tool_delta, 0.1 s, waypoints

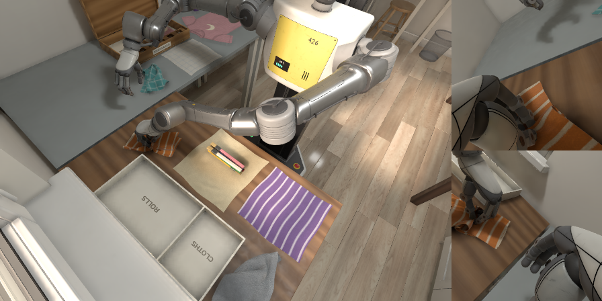R -342 655 748, 0 100 0, -42 0 -91, 60, tips 12 13 134, 25 89 135, 6 89 135, -12 89 132. L -254 757 546, -1 100 1, 97 2 -25, 0, tips 19 -49 131, 25 -63 136, 6 -61 134, -11 -58 132. Base. Camera 774, 5 83 56, 100 -6 0

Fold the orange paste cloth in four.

R500501500500500500499t501501500i500500500m500499500r500500500 L501501495500500500500t501482492i497516494m500507497r500500500 B500500500
